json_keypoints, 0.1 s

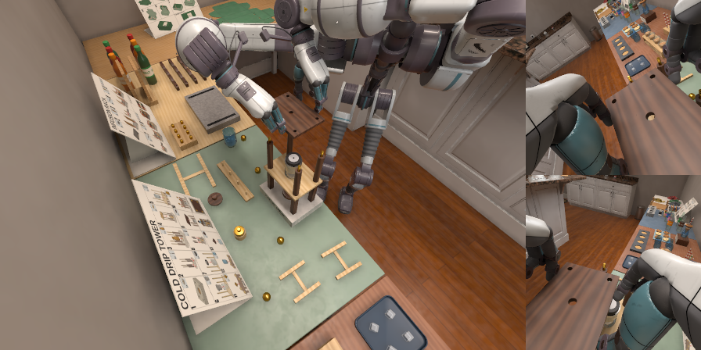R 530 -300 355, -31 24 -92, 57 82 2, 39, tips 21 17 153, 22 98 155, 9 55 93. L 414 -221 352, 3 1 -100, -58 -81 -2, 38, tips 22 -18 154, 22 -98 155, 8 -54 93. Base. Camera 1050 -130 861, -53 -22 -82, -33 94 -4
{"right": {"points": [567.3, -328.7, 464.9, 513.0, -324.0, 354.1, 546.5, -276.1, 355.1], "thumb": [21.4, 17.3, 153.1], "index": [21.7, 98.0, 154.6], "middle": [8.7, 54.5, 93.0]}, "left": {"points": [411.0, -221.7, 471.8, 397.4, -244.3, 351.2, 431.2, -197.0, 352.6], "thumb": [21.7, -17.6, 153.6], "index": [21.6, -98.1, 154.5], "middle": [8.3, -54.3, 92.9]}, "base": [0.0, 0.0, 0.000]}

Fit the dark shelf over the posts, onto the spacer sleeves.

{"right": {"points": [569.1, -324.4, 462.5, 513.0, -319.6, 352.6, 546.5, -272.0, 353.0], "thumb": [29.3, 18.4, 153.7], "index": [22.4, 99.0, 154.9], "middle": [8.7, 54.5, 93.1]}, "left": {"points": [416.5, -221.0, 471.9, 402.3, -244.2, 351.5, 436.2, -196.8, 352.5], "thumb": [28.1, -16.9, 153.2], "index": [23.4, -97.0, 154.7], "middle": [8.3, -53.6, 93.0]}, "base": [0.1, 0.2, 0.000]}
